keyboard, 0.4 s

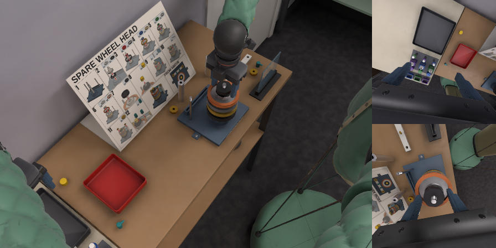R 107 865 681, 0 100 0, 77 0 -64, 62. L -331 717 251, 0 100 0, 47 0 88, 110. Camera 1903, -1 84 54, 100 1 0

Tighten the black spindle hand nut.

R> e1 x56
